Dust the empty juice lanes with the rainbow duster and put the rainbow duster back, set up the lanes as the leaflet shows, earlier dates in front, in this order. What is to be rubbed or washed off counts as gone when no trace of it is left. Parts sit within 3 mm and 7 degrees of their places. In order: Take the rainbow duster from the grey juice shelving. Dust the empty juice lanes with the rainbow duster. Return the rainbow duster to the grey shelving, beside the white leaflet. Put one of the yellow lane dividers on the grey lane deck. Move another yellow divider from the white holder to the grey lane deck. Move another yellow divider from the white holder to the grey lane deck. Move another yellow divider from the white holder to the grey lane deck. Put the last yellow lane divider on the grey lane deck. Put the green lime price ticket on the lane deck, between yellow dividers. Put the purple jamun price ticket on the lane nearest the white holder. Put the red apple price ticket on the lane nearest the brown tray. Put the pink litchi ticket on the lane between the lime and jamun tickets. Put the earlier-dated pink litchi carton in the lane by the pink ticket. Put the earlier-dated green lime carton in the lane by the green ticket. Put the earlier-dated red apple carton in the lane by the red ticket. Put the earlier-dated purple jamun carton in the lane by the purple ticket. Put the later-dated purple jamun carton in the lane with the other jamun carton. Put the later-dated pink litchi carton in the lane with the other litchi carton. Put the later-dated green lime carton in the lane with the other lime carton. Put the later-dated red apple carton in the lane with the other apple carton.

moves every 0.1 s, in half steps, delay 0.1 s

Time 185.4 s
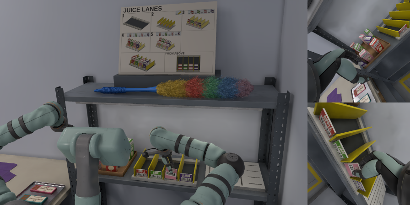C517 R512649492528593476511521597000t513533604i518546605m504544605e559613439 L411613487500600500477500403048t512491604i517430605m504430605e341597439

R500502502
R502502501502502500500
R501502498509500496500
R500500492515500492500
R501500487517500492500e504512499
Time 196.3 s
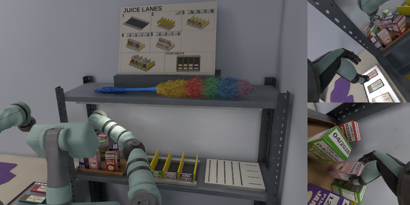C517 R447639552547588501499500600042t513512604i518566605m503567605e475614473 L377613491500600500489500401048t512491604i517430605m504430605e314597435

hold
hold
hold
R503478495
R503458495
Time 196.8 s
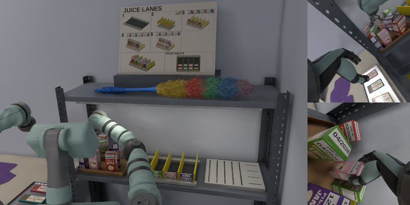C517 R447639552547588501499500600042t513512604i518567605m503567605e476614473 L377613491500600500489500401048t512491604i517430605m504430605e314597435

R499454488506498499500
R493458481511494495500
R489458474519490493500t500522495
R486460466524486490500
R484462461526484487500
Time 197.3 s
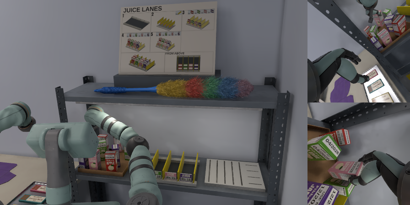C517 R445627548550585514493489599042t513512604i518566605m503567605e479610473 L377613491500600500489500401048t512491604i517430605m504430605e314597435

R488460458526482487500e541490500
R493458456524480490500e545484497
R500456459520480491500
R508460465515482492500
R514468472511484493500
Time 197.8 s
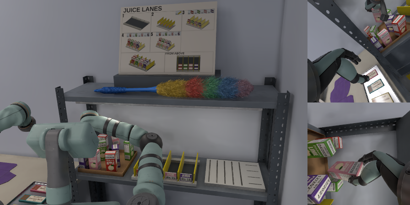C517 R442617539553573542472468591042t513511604i518566605m503567605e492607472 L377613491500600500489500401048t512491604i517430605m504430605e314597435

R519474477506488492500
R526480479504490493500
R536488479502488493500
R547494474501484494500
R560500469498480492500
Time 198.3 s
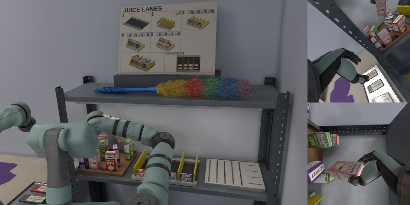C517 R449612533552567553459466584042t513511604i518566605m503567605e504605470 L377613491500600500489500401048t512491604i517430605m504430605e314597435

R572502466496478491500
R577504462493476489500
R581502460491476490500
R584500455489474490500
R585498452487472491500
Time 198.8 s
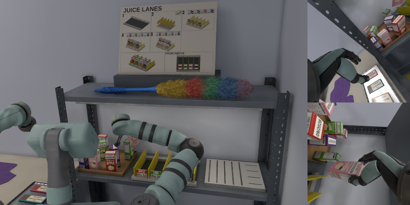C517 R469613524545565561437474574042t513511604i518566605m503567605e530608460 L377613491500600500489500401048t512491604i517430605m504430605e314597435

R587498450485470489500
R587496450485470489500
R584496448485470491500
R582500447485468491500
R578504448485468491500
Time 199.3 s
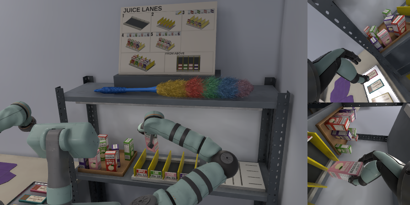C517 R492614510533569564416490554042t513511604i518566605m503567605e553609434 L377613491500600500489500401048t512491604i517430605m504430605e314597435

R574508451486468493500
R569516454488468495500
R560522458489472497500
R544524471490480500500
R531522482492486500500
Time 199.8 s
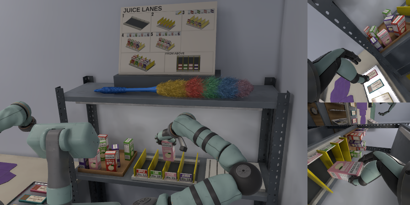C517 R510619498519574564404499528042t513511604i518566605m503567605e559603405 L378612491500600500489500401048t512491604i517430605m504430605e314597435

R517512492494494499500
hold
hold
hold
hold
hold
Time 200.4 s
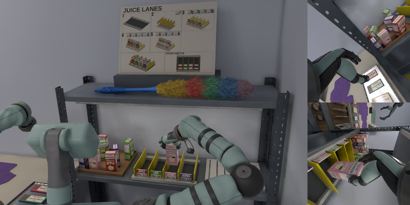C517 R513622497516577562403500524042t513511604i518566605m503567605e559601401 L378613491500600500489500401048t512491604i517430605m504430605e314597435

R498496499
R496496499
hold
hold
hold
R498502499500498502500
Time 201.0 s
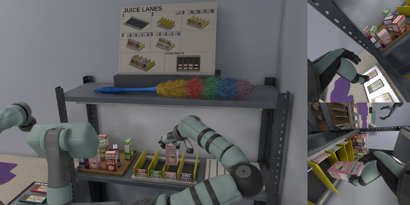C517 R512622497516577562403500524042t513511604i518566605m503567605e559602401 L378613491500600500489500401048t512491604i517430605m504430605e314597435

R499510502499498502500
R501524506486498503500
R502534508479500505500
R502534510479500505500
R501524506483500504500
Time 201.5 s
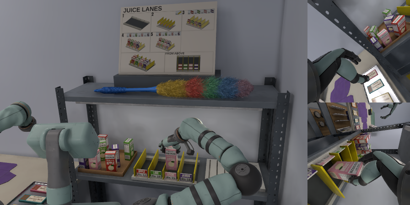C517 R513629499512584554403499523042t513511604i518566605m503567605e560603405 L377613491500600500489500401048t512491604i517430605m504430605e314597435

R500510500490500502500
hold
R499496496
hold
R500498498
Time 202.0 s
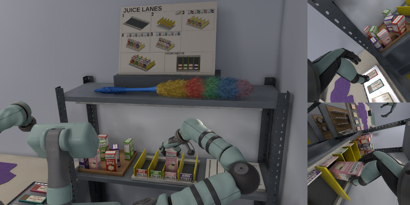C517 R513632499511587548403499523042t513511604i518566605m503567605e560605409 L377612491500600500489500401048t512491604i517430605m504430605e314597435

R499508496
R496518493498500500500
R496520491
R498518490498502500500
R498510492
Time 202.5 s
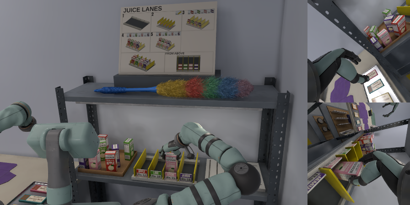C517 R512637498510588547403499523042t513511604i518566605m503567605e560605408 L378613491500600500489500401048t512491604i517430605m504430605e314597435

hold
hold
hold
R500502498
R500506498498498500500
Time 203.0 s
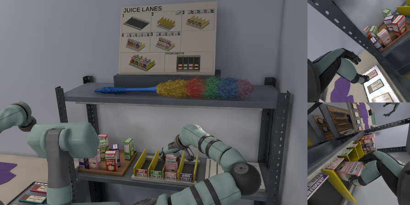C517 R512638498511588547403499524042t513511604i518566605m503567605e560605407 L377613491500600500489500401048t512491604i517430605m504430605e314597435

hold
R500498498t500517497i500488498m501494498
Rt500506500i500496500m500498500
Rt500499500i500501500m500501500
Rt500499500i500502500
Rt500499500i500502500m500502500
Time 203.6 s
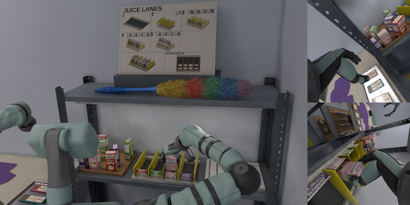C517 R512639498510588546403499523045t512509604i518567605m504568605e560605408 L377613491500600500489500401048t512491604i517430605m504430605e314597435

Rt500498500i500502500m500503500
Rt500496500i500504500m500505500
Rt500497500m500503500
Rt500499500
hold
R499494496
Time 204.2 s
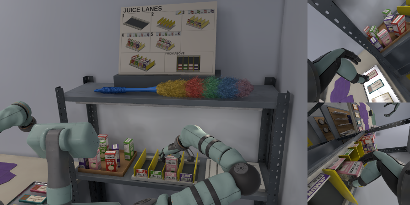C517 R512639498510588546403499523053t512506604i518572605m504572605e560605408 L377613491500600500489500401048t512491604i517430605m504430605e314597435

R499476496
R498458499t500501500
R491460506t500506500i500497500m500498500
R483468516502502500500t500502500i500499500m500499500
R469480532502502501500t500506500i500496500m500498500
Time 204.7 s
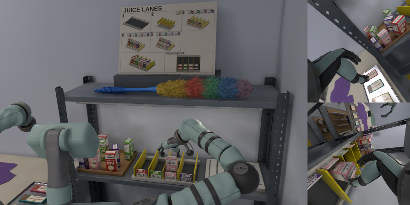C517 R511632499510588546403499523050t512509604i518571605m504571605e560606410 L377613491500600500489500401048t512491604i517430605m504430605e314597435

R456490546503500503500t500499500i499500500m500499500e491524570
R444496557505500503500i500501500e481522583
R436496565504502501500t500497500i500501500e473520589
R430494569502504501500e462520596
R426494568504504501500
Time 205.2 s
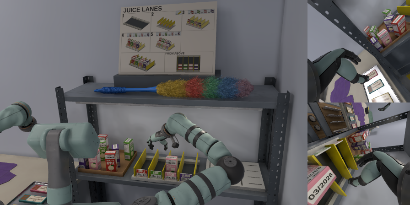C517 R497631515509588547403497525049t512509604i518571605m504570605e556611429 L378613491500600500489500401048t512491604i517430605m504430605e314597435

R422494569
R422496567504504501500
R425498562504506499500
R425496556503506497500
R426498551503506497500
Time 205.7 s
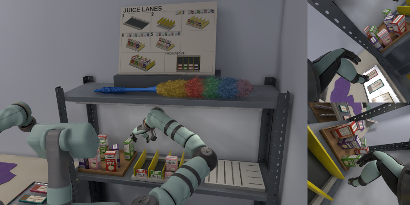C517 R476630534511587548404497528050t512508604i518570605m504570605e540614453 L377613491500600500489500401048t512491604i517430605m504430605e314597435

R431500548501506498500
R440500540501506496500
R452500530501506496500
R473500515
hold
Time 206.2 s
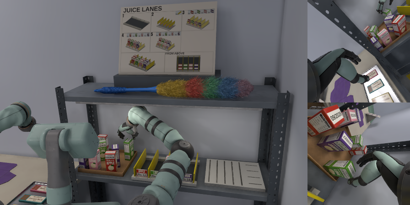C517 R460631545516587546406500533050t512508604i518570605m504570605e522613466 L377613491500600500489500401048t512491604i517430605m504430605e314597435

R503498497502500500500
hold
hold
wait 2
R501498498
hold
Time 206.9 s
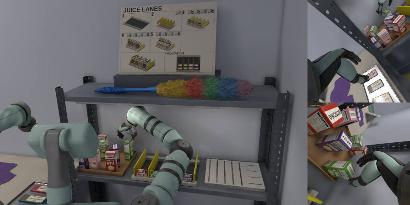C517 R460631545517587547406500533050t512508604i518570605m504570605e521613466 L377613491500600500489500401048t512491604i517430605m504430605e314597435

hold
R501512498
R501530498
R501534498
R503532497
R501516498500498500500e500506500
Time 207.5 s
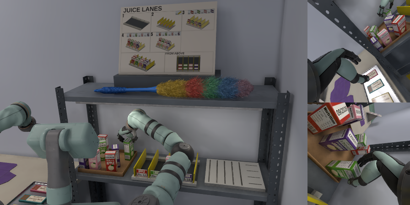C517 R460637546517587547406500533050t512508604i518570605m504570605e522616466 L377613491500600500489500401048t512491604i517430605m504430605e314597435

R501502498
hold
Rt500503500i500497500m500497500
Rt500505500i500495500m500495500
Rt500505500m500495500
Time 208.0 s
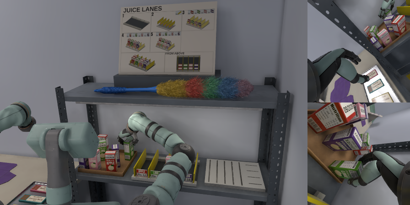C517 R460639545517587547405500533049t512508604i518570605m504570605e523616466 L377613491500600500489500401048t512491604i517430605m504430605e314597435

Rt500505500i500495500m500495500
Rt500504500i500495500m500495500
Rt500504500i500495500m500495500
Rt500504500i500494500m500495500
Rt500504500i500495500m500495500
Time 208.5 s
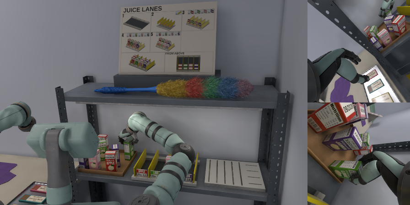C517 R460639546516587547405500533034t513515605i518562605m504562605e523616466 L377613491500600500489500401048t512491604i517430605m504430605e314597435

Rt500499500i500497500m500499500
Rt501508499i500495499m500498499
Rt501517496i500491497m500496498
Rt502523494i500487496m500493498
Rm500493498
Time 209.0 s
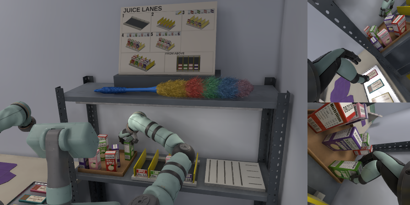C517 R460639546516587547405500533030t513517605i518559605m504560605e523616466 L377613491500600500489500401048t512491604i517430605m504430605e314597435

Rt502522494i499485496m500491498
hold
hold
Rm500492497
R501494496
R501478496
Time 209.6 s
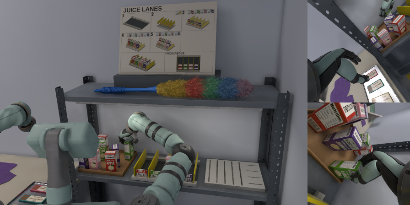C517 R460639546516587547405500533028t513518604i518559605m503559605e523616466 L377613491500600500489500401048t512491604i517430605m504430605e314597435

R501458496502502500500
R506456490506506501500
R513462485511512501500
R522468480516520504500
R531474476518526506500
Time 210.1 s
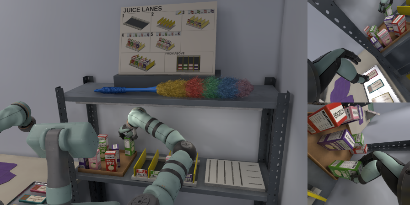C517 R461632544519585550407498537028t513517604i518559605m503559605e525613464 L377613491500600500489500401048t512491604i517430605m504430605e314597435

R533476473520530505500
R530476472519532503500
R528476471516532504500
R527478469511534503500
R529480466509536504500
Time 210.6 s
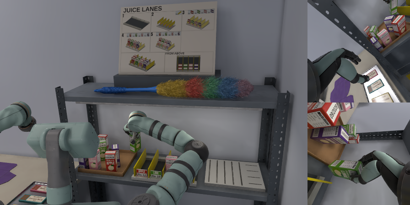C517 R470625538530576557422485561028t513517604i518558605m503559605e534609457 L377613491500600500489500401048t512491604i517430605m504430605e314597435

R528482464509536504500
R525486461505536503500t500522493i500486496
R525488461503538503500
R525488459501538506500
R524490457499538506500
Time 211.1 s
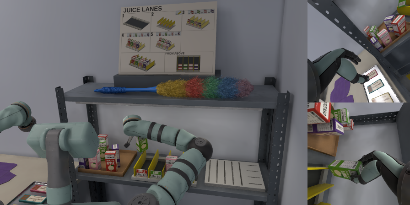C517 R479622528546574549448478582028t513518604i518558605m503559605e536605454 L377613491500600500489500401048t512491604i517430605m504430605e314597435

R526492456499538504500
R526492456497538505500
R526490456496536507500
R529488458496536509500
R531490457496538509500
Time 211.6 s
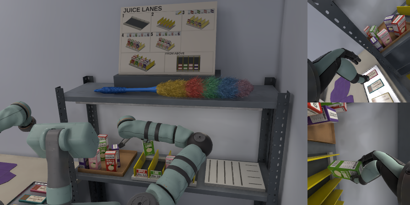C517 R486620516555578531481476595028t512518604i518558605m503559605e535598451 L377613491500600500489500401048t512491604i517430605m504430605e314597435

R531492459494538510500
R530494464492536510500
R529498466490532509500t502522494
R520508472487524507500
R512512483487516507500
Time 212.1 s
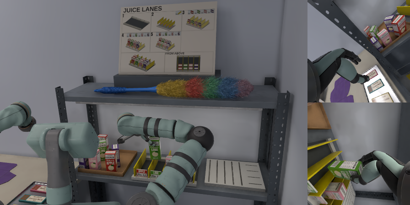C517 R495620505554584509516480597028t512518604i518558605m503559605e535591446 L377613491500600500489500401048t512491604i517430605m504430605e314597435

R506506490493510504500
hold
hold
hold
hold
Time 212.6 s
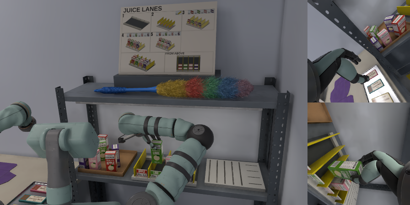C517 R496622503551586500524486596028t512518604i518558605m503559605e535589446 L377613491500600500489500401048t512491604i517430605m504430605e314597435

R500518500492500502500
R501538504486500503500t503522494i499486496
R504544507484500504500
R503542505486502503500
R501534498492502502500
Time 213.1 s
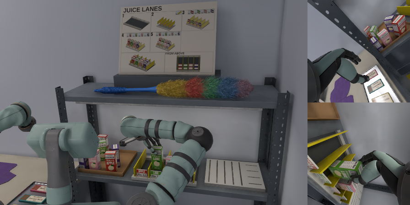C517 R497631504549586491525496597028t513518604i518558605m503559605e535592448 L377613491500600500489500401048t512491604i517430605m504430605e314597435

R498524490
R497520488
R498520490
R499510494
hold
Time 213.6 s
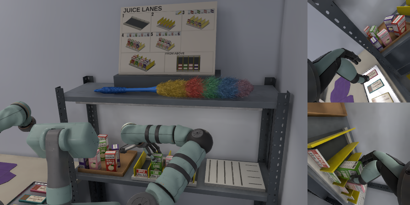C517 R496639503549586489525498597028t513518604i518558605m503559605e535595449 L377613491500600500489500401048t512491604i517430605m504430605e314597435

hold
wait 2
R501502498498498500500
R501506498496496501500
hold
Rt501517496i499489497m501494498
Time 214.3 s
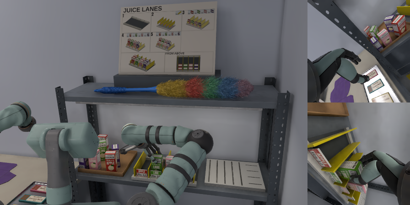C517 R496640503549587488524500597028t513518604i518558605m503559605e536596449 L377613491500600500489500401048t512491604i517430605m504430605e314597435

Rt500506499i500496499m500498499
Rt500499500i500501500m500501500
R500498498t500499500
Rt500498500i500502500m500502500
Rt500498500i500502500m500502500
Rt500496500i500504500m500504500
Rt500497500
Rt500499500
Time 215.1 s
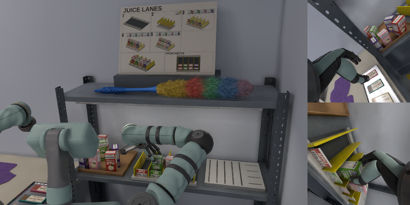C517 R496640503549586488524500597036t513514604i518562605m503562605e536596449 L377613491500600500489500401048t512491604i517430605m504430605e314597435

Rt500501500
R501492498
R501476496
R500458498t500498500i500503500m500503500
R493456506503498503500t500494500i500507500m500507500
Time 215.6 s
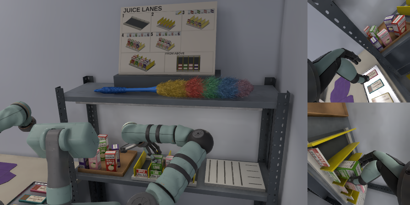C517 R497637503549586488524500597039t513513604i518564605m503565605e536595449 L377613491500600500489500401048t512491604i517430605m504430605e314597435

R484466512503498505500
R473480525506498509500m500504500
R462494538508498515500
R450502547511498520500
R441506554514496521500
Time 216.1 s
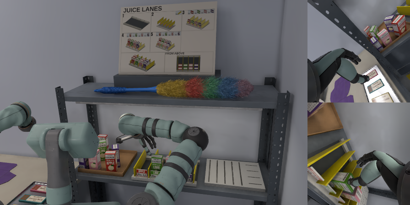C517 R489631510540591493522498597051t512508604i518571605m503571605e532594452 L377613491500600500489500401048t512491604i517430605m504430605e314597435

R436504559514496523500
R433502562515496527500
R429500563513494530500
R429498563515494529500
R430494560515496529500
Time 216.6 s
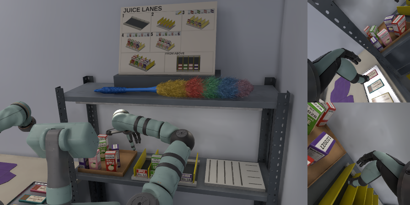C517 R469633528517598505520492598051t513507604i518571605m503571605e521600462 L377613491500600500489500401048t512491604i517430605m504430605e314597435

R434492557513496530500
R439490552513496526500
R444488547514496523500
R443490545513496526500
R441490543513496526500
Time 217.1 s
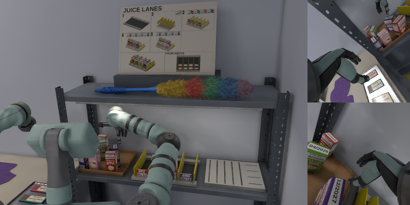C517 R451631544493599515520486597051t513507604i518571605m503571605e509606469 L377613491500600500489500401048t512491604i517430605m504430605e314597435

R437492546513496528500
R433494547513496530500
R433498545514494532500
R434500543513494530500
R445502534513496526500
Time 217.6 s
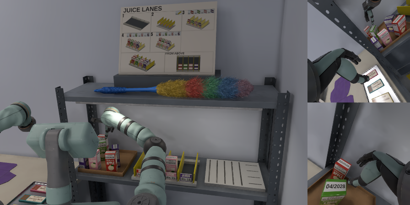C517 R432630558466591524520482596051t513507604i518571605m503571605e496612473 L377613491500600500489500401048t512491604i517430605m504430605e314597435

R459504525509498520500
R478502512507498511500
hold
hold
R503496497
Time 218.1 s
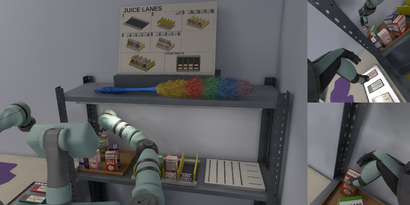C517 R423631563456585528520479596051t513507604i518571605m503571605e488616474 L377613491500600500489500401048t512491604i517430605m504430605e314597435

R501496498500500502500
hold
R503500495
R503514497
R501528498
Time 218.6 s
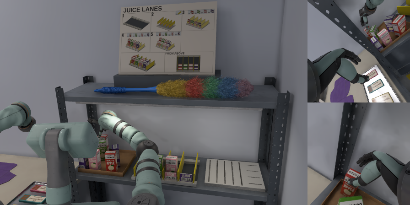C517 R423631563455585528520479596051t513507604i518571605m503571605e488616474 L377613491500600500489500401048t512491604i517430605m504430605e314597435

R501534498
R501530498
R501516498
hold
hold
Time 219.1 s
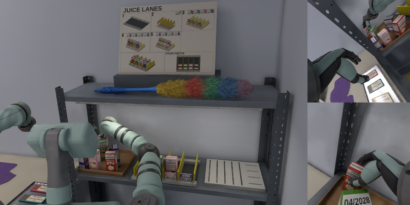C517 R423639564455585528520479596051t513507604i518571605m503571605e489620475 L377613491500600500489500401048t512491604i517430605m504430605e314597435

Rt500504500i500497500m500497500
Rt500506500i500495500m500495500
Rt500506500m500495500
Rt500505500i500495500m500495500
Rt500504500i500495500m500495500
Rt500504500i500495500m500495500
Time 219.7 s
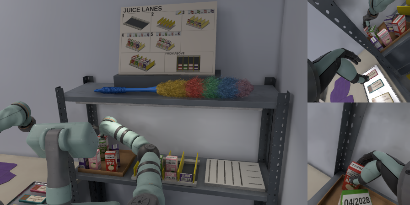C517 R423639564455585528520479596039t513514604i518566605m503565605e489620475 L377613491500600500489500401048t512491604i517430605m504430605e314597435

Rt500504500i500495500m500495500
Rt500504500i500495500m500495500
Rt500499500i500499500m500495500
Rt500503499i500497499m500499499
Rt501512497i499493498m500497498
Rt502521495i499488497m500495498
